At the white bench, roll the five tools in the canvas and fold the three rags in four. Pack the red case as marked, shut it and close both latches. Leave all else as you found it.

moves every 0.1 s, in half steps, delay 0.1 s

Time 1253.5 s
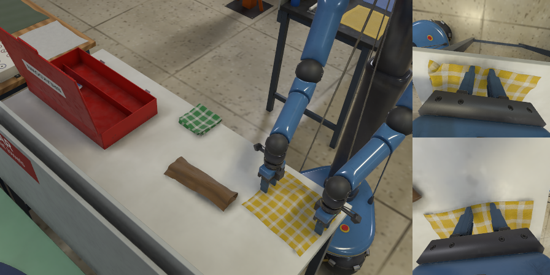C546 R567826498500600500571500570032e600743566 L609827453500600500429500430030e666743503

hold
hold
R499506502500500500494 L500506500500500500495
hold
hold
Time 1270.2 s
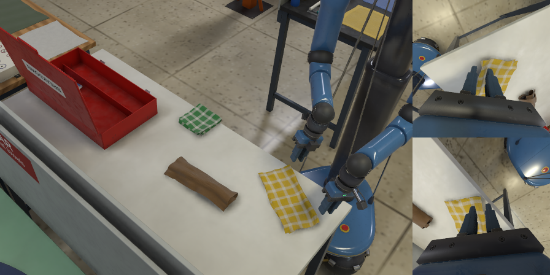C546 R594812522476597493593525527021e620755605 L611812463476597493407475473022e685753520

R502488501501500496500 L502490501
L502496501
hold
hold
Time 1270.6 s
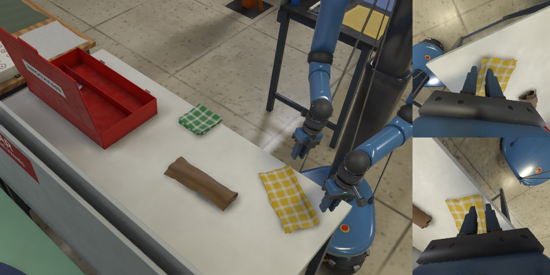C546 R594810522480598493594521527021e620755604 L611809463480598494406479473022e683752519

R492498491503492500500 L502498504500492500500
R481496482503484500503 L504496511501484498503
R472492478501476498500 L505494517502476497500
R469492475502470497505 L507492521502470497505
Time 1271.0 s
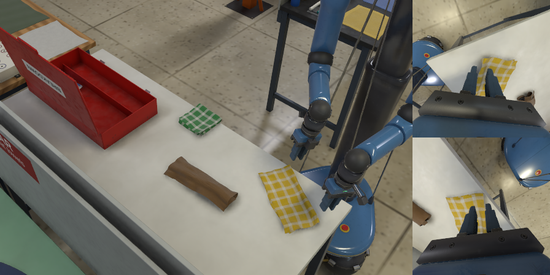C546 R592809519480598493592521533021e619755602 L612809464480598493408479467022e684753520

R466490473502470497500 L508492522502470497500
R466490473502470497500 L507492521502470497500
R466490473502470497500 L507492521502468497500
R467490471502468497504 L508492522502468497504
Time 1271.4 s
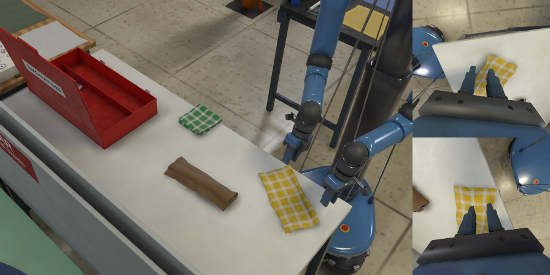C546 R585807514485598491582517554026e617754595 L613807468485598490418482446027e685753522

R470494471502468497500 L504494521504470498500
R474496472502470497500 L499496520505470497500
R478498470502470497500 L494498521505468497500
R484500469504470498504 L490500522505468497504
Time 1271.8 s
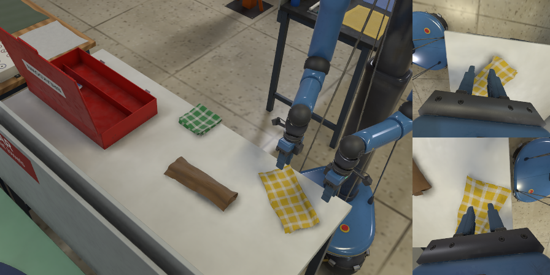C546 R578806507490599490567514573030e613753587 L614806473489599490433485428031e686753524

R482502471504470498500 L490502522504470498500
R482502471504468498500 L489502520504470498500
R485500470504468498500 L490502522505470497500
R485500470504470498504 L490502522505470497504
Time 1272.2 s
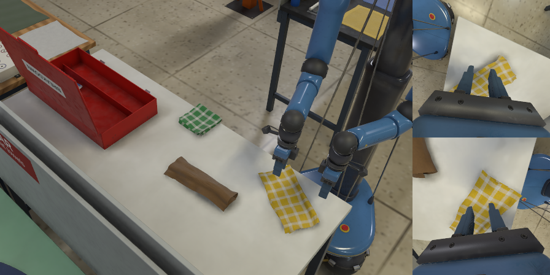C546 R574806500494599492548510587034e609750579 L612806478494599491452489413035e684753524

R482502471504470498500 L488502521504470498500
R482502471504470498500 L489502520504470498500
R487502472504470498500 L488504521504468498500
R490504474503470500504 L487506520506468499503
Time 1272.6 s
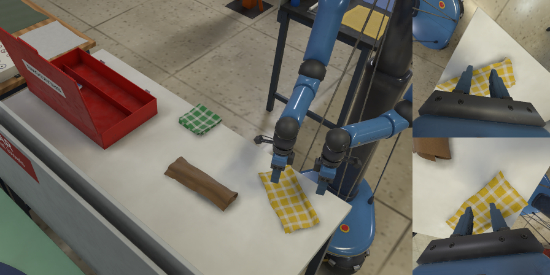C546 R570807494498600494526506596038e604746570 L609807482498600494474493404039e681753523

R493508477503470500500 L483508518506470499500
R496510476503468500500 L482510516504470501500
R497510478503468500500 L481510518503470500500
R497510478503470500500 L482510516503470500503
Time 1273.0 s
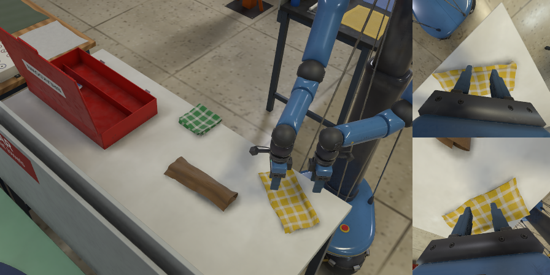C546 R569809488499600497502503600042e601742563 L606809486499600497498497400042e678752523

R496510479502472501500 L483510515504470501500
R497508482502474501503 L483508515504472501500
R500506484503478500500 L487506513502478501500
R500504487502484501500 L491506508502484501500
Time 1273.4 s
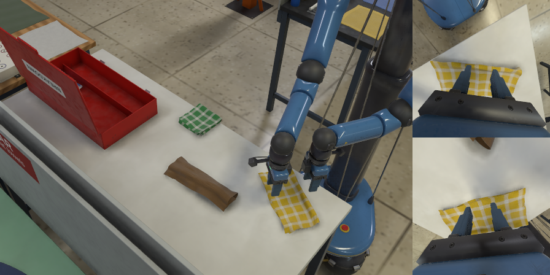C546 R568811483500600499480501598042e599737556 L602811490500600499521499402045e675751522

R499502494500492500500 L496504505
L499500502500498500500
R500498500500500500500
hold
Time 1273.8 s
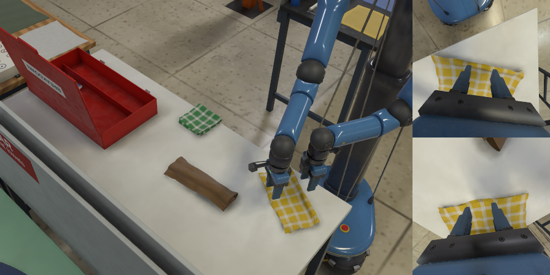C546 R568812482500600500472500596045e598735554 L600812491500600500528500404045e674751522

hold
R500500500
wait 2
R498500499 L494508501
R494502498500498500500 L490520500
R491502498500496500500 L486530499500498500500
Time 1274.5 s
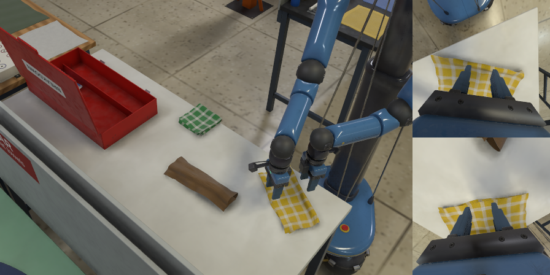C546 R568812481500600500472500596045e598735553 L600813491500600500528500404045e674751522

R491504498 L484536498
R488506498500498500500 L487538497500498500500
R488508498 L491536498
R490506497 L497530500
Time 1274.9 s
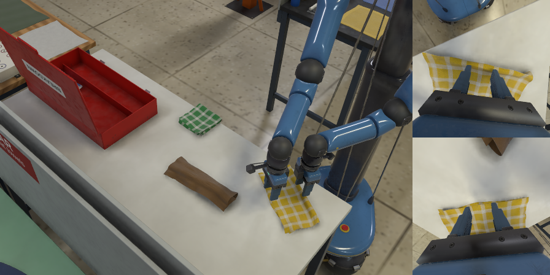C546 R565813481500600500470500595045e597733552 L597821491500600500529500404045e670749521

R494504498 L499522502
R497502500 L502512501
hold
hold
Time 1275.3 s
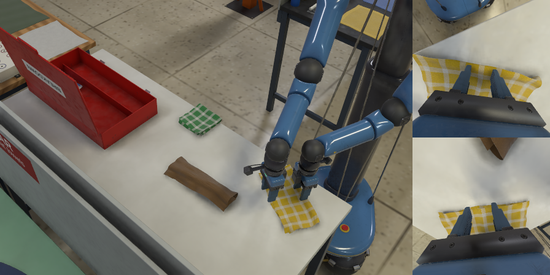C546 R564814480500600500470500595045e595731550 L596826491500600500529500404045e668748520

hold
L500500500
L500502500
L500504500
L500504500
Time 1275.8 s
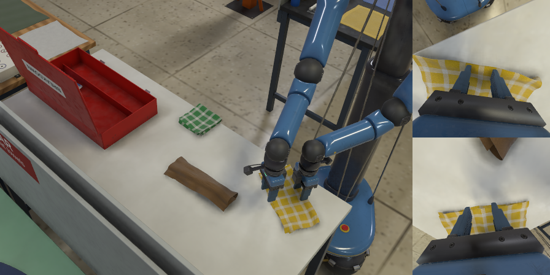C546 R564814481500600500470500595045e595731550 L596826491500600500529500404045e668748520

L500504500500500500494
hold
L500504500
L500506500501500498490
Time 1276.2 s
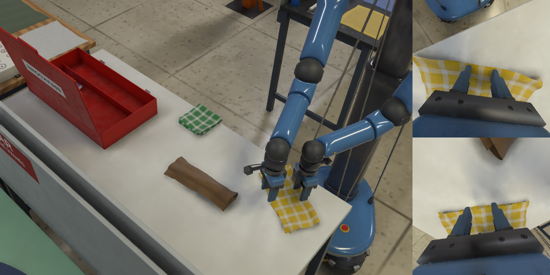C546 R564814481500600500470500595045e595731550 L596826491500600500529500404041e668748520

hold
L502506501500500500509
hold
hold
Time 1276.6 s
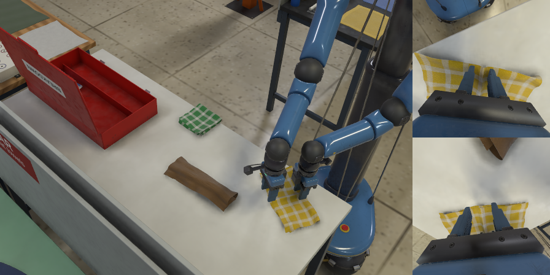C546 R564814481500600500470500595045e595731550 L596826490500600500529500404032e668748520

hold
hold
hold
hold
L503506500501500498493
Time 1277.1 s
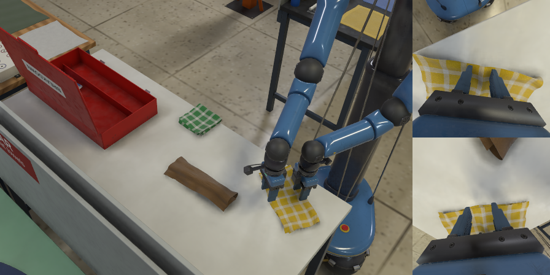C546 R564814481500600500470500595045e595731550 L596826491500600500529500404040e668748520

hold
hold
L502506501500500500504
L503506502500500500510
